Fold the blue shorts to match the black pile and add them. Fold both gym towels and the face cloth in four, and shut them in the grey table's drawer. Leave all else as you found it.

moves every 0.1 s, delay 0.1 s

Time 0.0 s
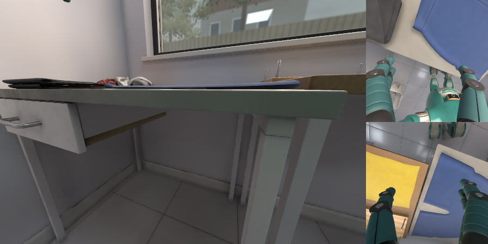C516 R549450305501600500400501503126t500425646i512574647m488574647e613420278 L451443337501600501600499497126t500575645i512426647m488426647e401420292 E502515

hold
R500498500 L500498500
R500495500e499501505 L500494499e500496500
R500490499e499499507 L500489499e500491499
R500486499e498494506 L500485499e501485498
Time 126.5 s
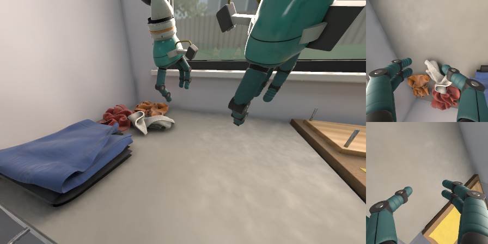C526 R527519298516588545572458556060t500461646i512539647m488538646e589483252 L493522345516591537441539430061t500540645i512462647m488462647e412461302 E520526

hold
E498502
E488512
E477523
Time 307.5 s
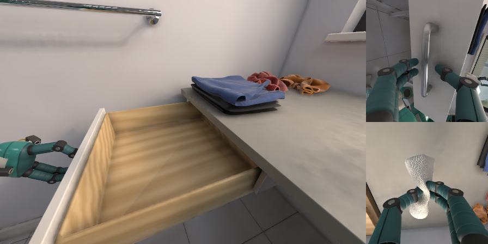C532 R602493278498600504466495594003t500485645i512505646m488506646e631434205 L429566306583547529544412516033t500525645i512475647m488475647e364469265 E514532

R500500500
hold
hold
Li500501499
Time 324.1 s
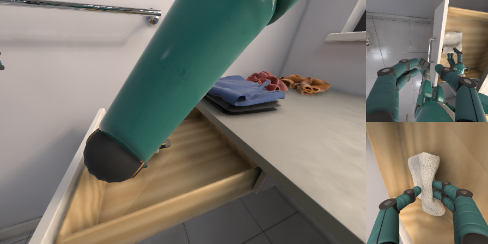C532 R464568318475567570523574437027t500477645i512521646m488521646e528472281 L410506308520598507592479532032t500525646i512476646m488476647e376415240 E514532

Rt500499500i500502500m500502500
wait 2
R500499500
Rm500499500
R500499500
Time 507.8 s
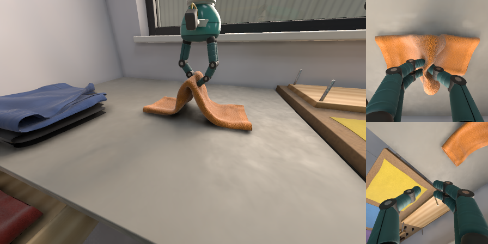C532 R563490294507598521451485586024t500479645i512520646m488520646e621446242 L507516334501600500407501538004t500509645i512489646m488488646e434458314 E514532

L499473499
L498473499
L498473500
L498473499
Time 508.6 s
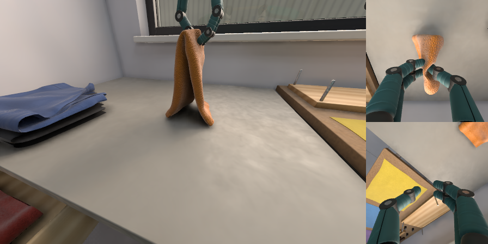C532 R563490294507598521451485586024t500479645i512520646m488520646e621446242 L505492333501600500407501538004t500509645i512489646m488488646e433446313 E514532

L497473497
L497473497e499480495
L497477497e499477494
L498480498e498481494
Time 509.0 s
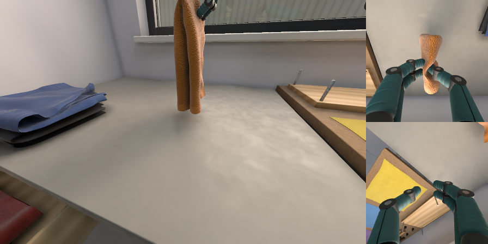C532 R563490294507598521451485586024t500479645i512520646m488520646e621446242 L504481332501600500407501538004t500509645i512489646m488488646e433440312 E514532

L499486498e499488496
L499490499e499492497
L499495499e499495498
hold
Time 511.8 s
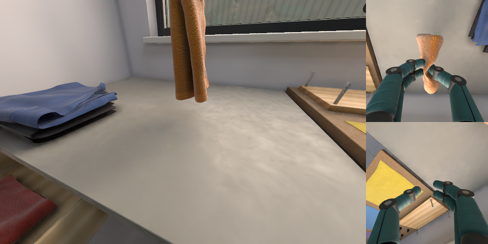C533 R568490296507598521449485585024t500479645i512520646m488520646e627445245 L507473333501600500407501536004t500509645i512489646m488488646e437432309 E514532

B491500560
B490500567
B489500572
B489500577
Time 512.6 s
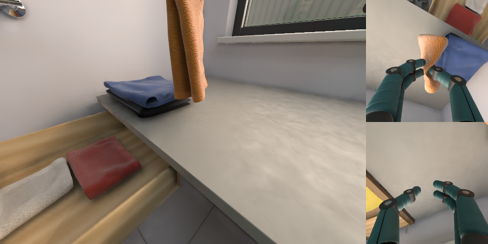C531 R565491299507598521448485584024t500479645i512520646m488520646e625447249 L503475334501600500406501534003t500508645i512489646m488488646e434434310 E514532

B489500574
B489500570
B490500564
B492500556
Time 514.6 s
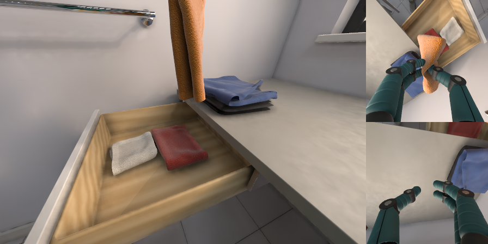C531 R570493296507598521450485586024t500479645i512520646m488520646e628448244 L509476333501600500407501537002t500508645i512489646m488488646e439436311 E514532

hold
hold
hold
hold
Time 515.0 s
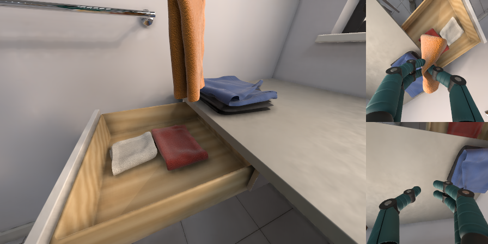C531 R570493296507598521450485586024t500479645i512520646m488520646e628448244 L509476333501600500407501537002t500508645i512489646m488488646e439436311 E514532

hold
hold
hold
hold
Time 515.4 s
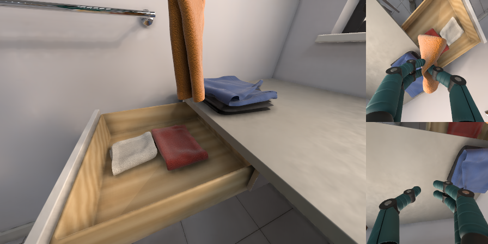C531 R570493296507598521450485586024t500479645i512520646m488520646e628448244 L509476333501600500407501537002t500508645i512489646m488488646e439436311 E514532

hold
hold
hold
hold
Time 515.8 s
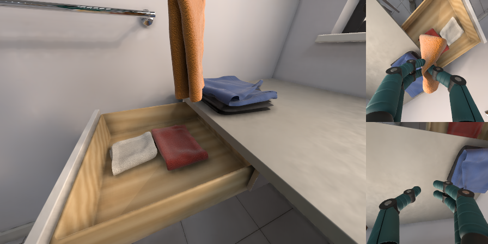C531 R570493296507598521450485586024t500479645i512520646m488520646e628448244 L509476333501600500407501537002t500508645i512489646m488488646e439436311 E514532

hold
hold
hold
hold
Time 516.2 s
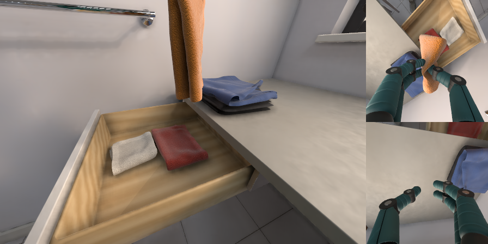C531 R570493296507598521450485586024t500479645i512520646m488520646e628448244 L509476333501600500407501537002t500508645i512489646m488488646e439436311 E514532

hold
hold
hold
hold
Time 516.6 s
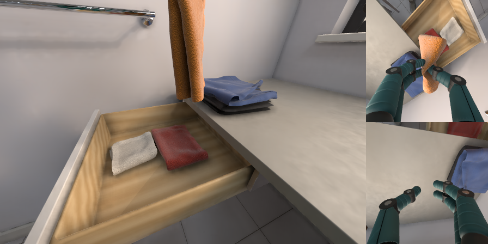C531 R570493296507598521450485586024t500479645i512520646m488520646e628448244 L509476333501600500407501537002t500508645i512489646m488488646e439436311 E514532

hold
hold
hold
hold
hold
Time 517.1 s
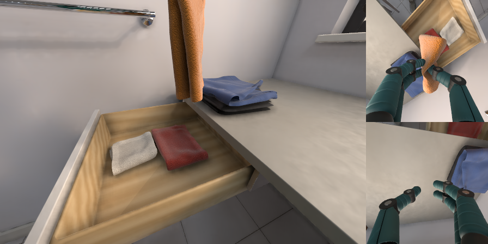C531 R570493296507598521450485586024t500479645i512520646m488520646e628448244 L509476333501600500407501537002t500508645i512489646m488488646e439436311 E514532

hold
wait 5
L496501502501502500500
L492503504502504501500
L488506506503506502500
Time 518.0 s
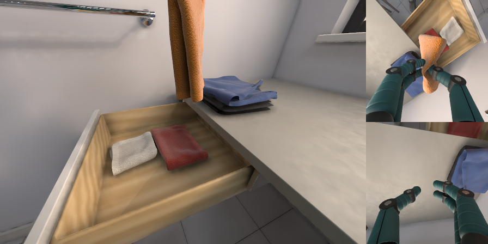C531 R570493296507598521450485586024t500479645i512520646m488520646e628448244 L509476334501600500408501538002t500508645i512489645m488488646e438436311 E514532

L485508507503508502500
L481510510504511503500
L480512513505513503500
L481515514506514504500
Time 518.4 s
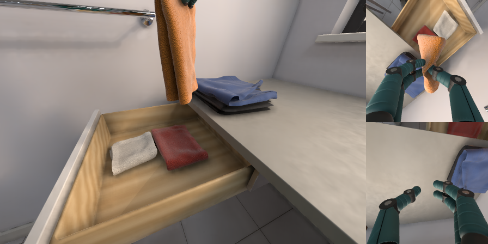C531 R570493296507598521450485586024t500479645i512520646m488520646e628448244 L502480337498600505413496549002t500508645i512489645m488489646e433437311 E514532

L483516515505514504500i500523489
L487516516505514505500m500524488
L489517517505514505500
L490517518505513505500
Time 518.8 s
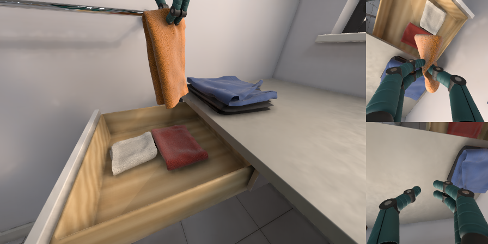C531 R570493296507598521450485586024t500479645i512520646m488520646e628448244 L495487344494599514425487565002t500508645i512489646m488489646e428440311 E514532

L490518518505513505500
L490520517505514505500
L491522517504514505500
L492525516504513505500
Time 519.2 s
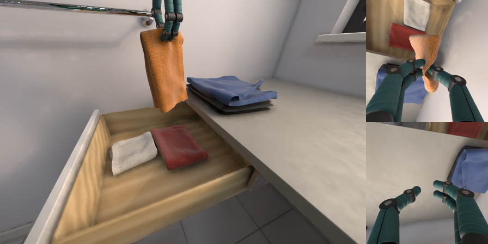C531 R570493296507598521450485586024t500479645i512520646m488520646e628448244 L491494352491597522441477577002t500508645i512489646m488490646e426444311 E514532

L494527515505512505500
L495529512505510505500
L497530509504508504500
L499527507503506503500
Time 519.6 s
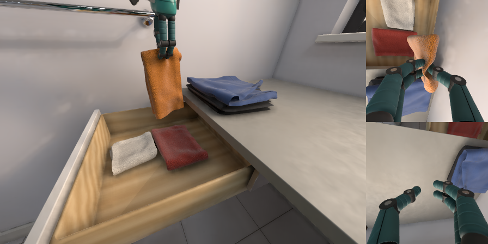C531 R570493296507598521450485586024t500479645i512520646m488520646e628448244 L487506358488595530457468584002t500508645i512489646m488490646e425449312 E514532

L500524505502505503500
L500518503502503502500
L500513502
L500506501501501500500
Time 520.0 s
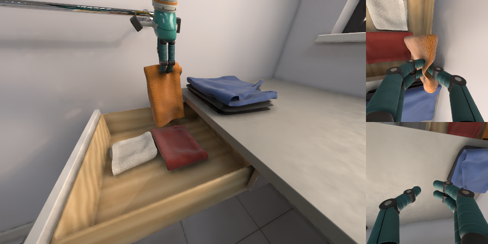C531 R570493296507598521450485586024t500479645i512520646m488520646e628448244 L487516361486593534465463586002t500508645i512489646m488490646e426454313 E514532

hold
hold
hold
hold
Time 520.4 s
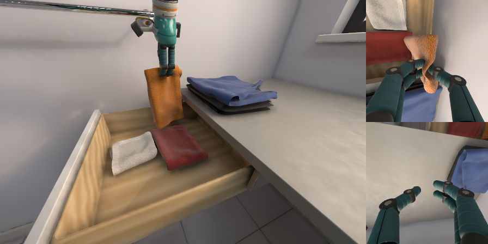C531 R570493296507598521450485586024t500479645i512520646m488520646e628448244 L487518361486593535465462586002t500508645i512489646m488490646e425455313 E514532

hold
hold
hold
hold
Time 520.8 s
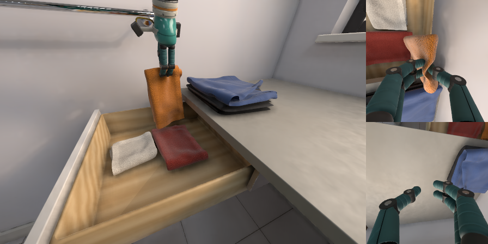C531 R570493296507598521450485586024t500479645i512520646m488520646e628448244 L487518361487593535465463586002t500508645i512489646m488490646e425455313 E514532

hold
hold
hold
hold
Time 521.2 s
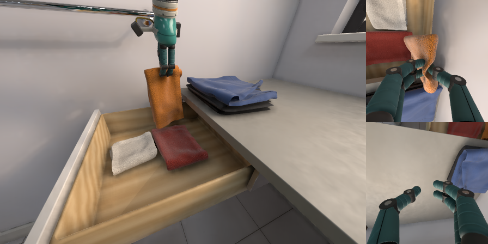C531 R570493296507598521450485586024t500479645i512520646m488520646e628448244 L487518361487593535465463586002t500508645i512489646m488490646e425455313 E514532

hold
hold
hold
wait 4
L500503499500501501500
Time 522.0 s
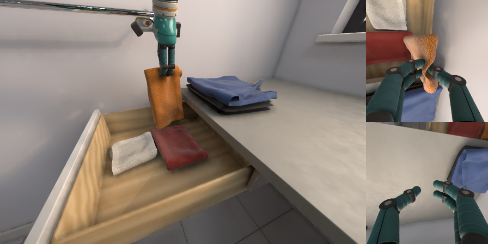C531 R570493296507598521450485586024t500479645i512520646m488520646e628448244 L487518361487593535465463586002t500508645i512489646m488490646e425455313 E514532

L499507498501501501500
L498511497502501501500e500501500
L498513496503500502500
L501515492504500502500
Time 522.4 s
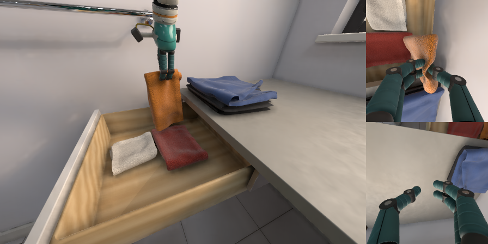C531 R570493296507598521450485586024t500479645i512520646m488520646e628448244 L486521360485592537466460585002t500508645i512489646m488490646e425456313 E514532

L504518488505501502500
L506516486506501502500
L506515484505500502500
L506514484504500502500
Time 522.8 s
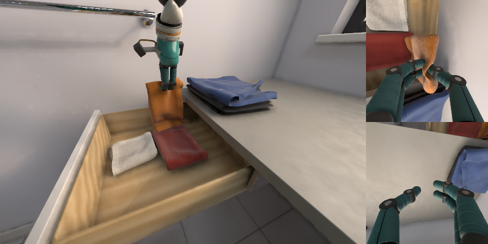C531 R570493296507598521450485586024t500479645i512520646m488520646e628448244 L488529355483588544467453582002t500508645i512489646m488490646e427459314 E514532

L507514484504500502500
L508513484504500502500
L507513483504500502500
L507514483503501501500
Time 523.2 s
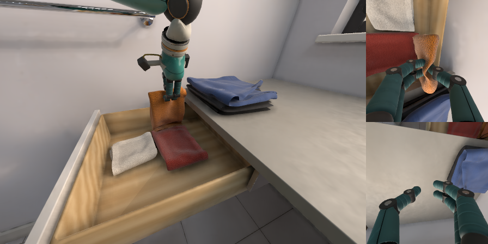C531 R570493296507598521450485586024t500479645i512520646m488520646e628448244 L491534348480585548468448579002t500508645i512489646m488490646e430462314 E514532

L507514484503501501500
L508513484503500501500
L508514484503500501500
L507514484503500502500e515508501
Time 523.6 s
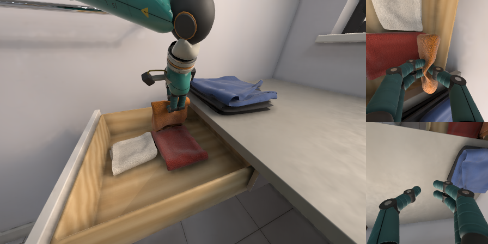C531 R570493296507598521450485586024t500479645i512520646m488520646e628448244 L494540341479583552469444577002t500508645i512489645m488490646e435467315 E514532

L507514484
L508513484502501501500
L507514485503501501500
L507514485503500501500
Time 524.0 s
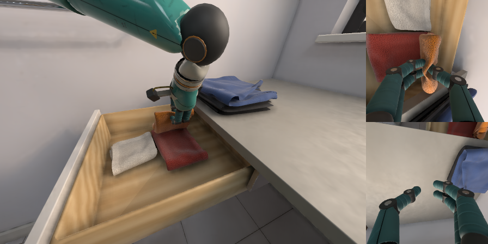C531 R569493296507598521450485586024t500479645i512520646m488520646e628448244 L498546334478581555471441575002t500508645i512489645m488490646e441471315 E514532

L508514484502500501500
L508514484502500501500
L507514485503500501500
L507514485503500501500
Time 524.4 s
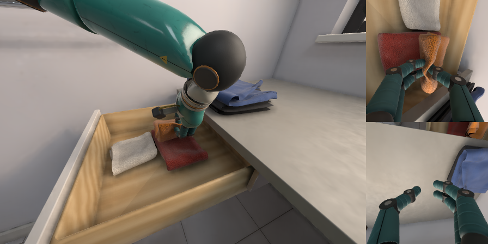C531 R570493296507598521450485586024t500479645i512520646m488520646e628448244 L501552328477578558471438573002t500508645i512489645m488490646e447477314 E514532

L507515485
L507515485502500501500
L507515486
L506514487
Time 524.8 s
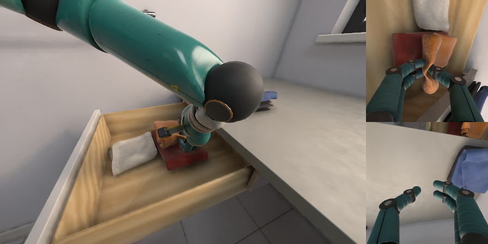C531 R570493296507598521450485586024t500479645i512520646m488520646e628448244 L504559321476576560472435571002t500508645i512489645m488490646e453483313 E514532

L505511490501501500500
L504509492e509505497
L503506495
L502503497
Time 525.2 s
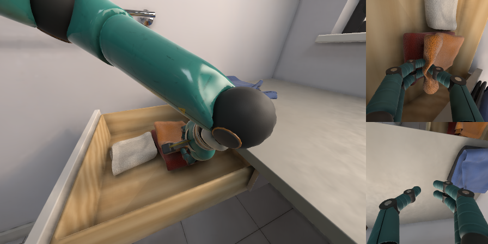C531 R570493296507598521450485586024t500479645i512520646m488520646e628448244 L506563317476575561472434570002t500508645i512489645m488490646e458488311 E514532

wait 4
Lt500471481i500521490m500521489
Lt500484490i500511495m500511494
Lt500505498i500495500m500495499
Lt500517500i500486501m500485501
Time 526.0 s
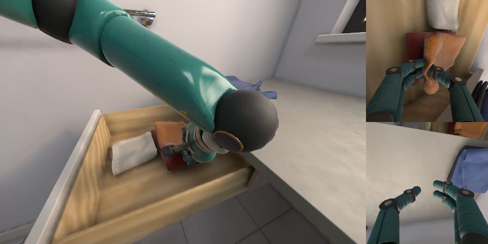C531 R570493296507598521450485586024t500479645i512520646m488520646e628448244 L506564317476576561472435570003t500509645i512489645m488490646e458488311 E514532

Lt500518500i500484501m500484501
Lt500517501i500486501m500485501
Lt500507501i500494501m500494501
Lt500501500i500499500m500499500
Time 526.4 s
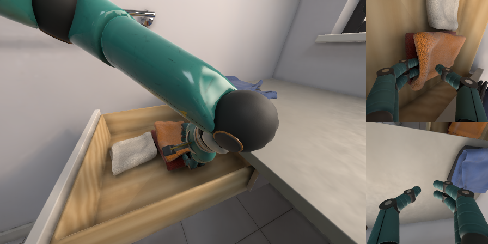C531 R570493296507598521450485586024t500479645i512520646m488520646e628448244 L506564317476575561472434570037t500528645i512474646m488474646e458488311 E514532

Lt500498500i500502500m500502500
Lt500498500
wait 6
L500500499
L502498496
L504496491
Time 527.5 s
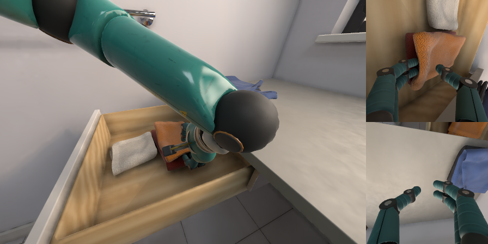C531 R570493296507598521450485586024t500479645i512520646m488520646e628448244 L506564317476575561472434570035t500526646i512475647m488475647e458488311 E514532

L505493487
L506489485
L505483487e511486502
L501477491498500500500e508475505
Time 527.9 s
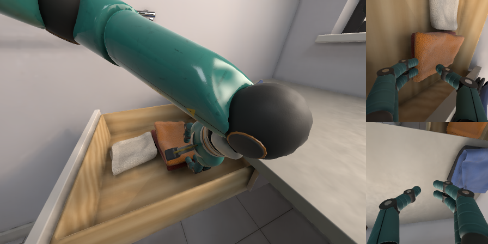C531 R570493296507598521450485586024t500479645i512520646m488520646e628448244 L508560311476576561472434570035t500526646i512475647m488475647e461488310 E514532

L496473496496500499500e495474508
L491472500493500499500e483477509
L488473502492500498500
L485474503492500497500
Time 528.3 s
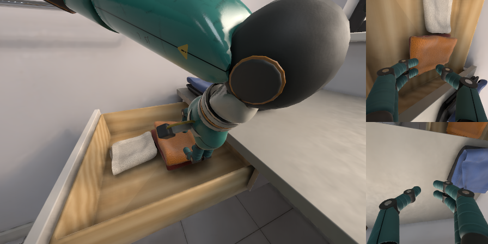C531 R569493296507598521450485586024t500479645i512520646m488520646e628448244 L506548310478580555472440575035t500526646i512475647m488475647e460478313 E514532

L481477503492500497500
L479480504492500497500
L477482506492500497500
L476484507493500497500
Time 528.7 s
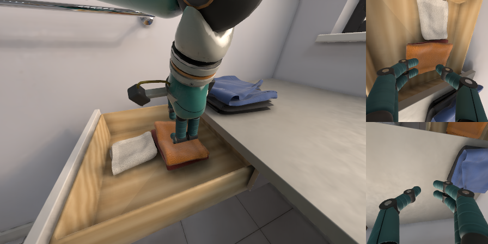C531 R570493296507598521450485586024t500479645i512520646m488520646e628448244 L498539311482587546469451582035t500526646i512475647m488475647e445470316 E514532

L474487508494500497500
L473489508494499497500e456484494
L472491508494499496500e458485490
L473493508495500496500e459490488
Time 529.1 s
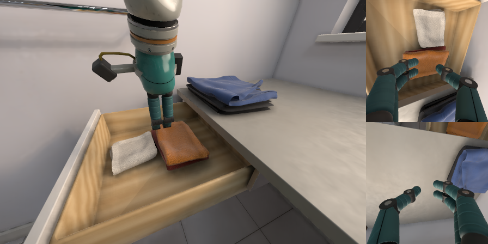C531 R570493296507598521450485585024t500479645i512520646m488520646e628448244 L487533314487592537466461586035t500526646i512475647m488475647e427463314 E514532

L476496507495500497500e463498487
L480498506496499498500
L485498505498499499500
L490500503498500499500
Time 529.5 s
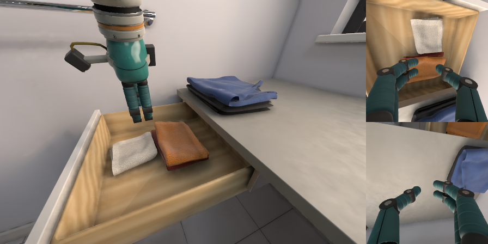C531 R570493296507598521450485586024t500479645i512520646m488520646e628448244 L477532317490595531464468588035t500526646i512475647m488475647e411461309 E514532

L495500502
hold
L500500500
hold
L499500500
L494500500499500499500
